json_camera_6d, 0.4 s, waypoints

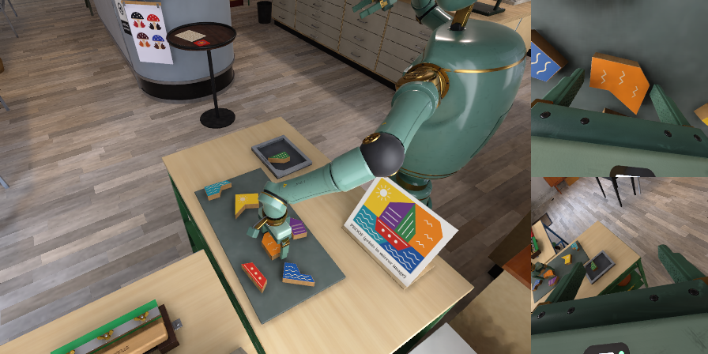R 355 -627 1170, -86 40 31, 0 -61 79, 110. L 26 200 962, 0 71 71, -51 -61 61, 100. Base. Camera 849, -1 -72 -70
{"right": {"position": [0.355, -0.627, 1.170], "rotation": [-0.508, -0.684, -0.523, 0.002, -0.608, 0.794], "gripper": 0.110}, "left": {"position": [0.026, 0.200, 0.962], "rotation": [-0.860, 0.362, -0.361, -0.511, -0.607, 0.609], "gripper": 0.100}, "base": [0.000, 0.000, 0.000]}

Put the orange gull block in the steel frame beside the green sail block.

{"right": {"position": [0.355, -0.627, 1.170], "rotation": [-0.508, -0.684, -0.523, 0.002, -0.608, 0.794], "gripper": 0.110}, "left": {"position": [0.026, 0.200, 0.963], "rotation": [-0.860, 0.361, -0.361, -0.510, -0.607, 0.609], "gripper": 0.074}, "base": [0.000, 0.000, 0.000]}
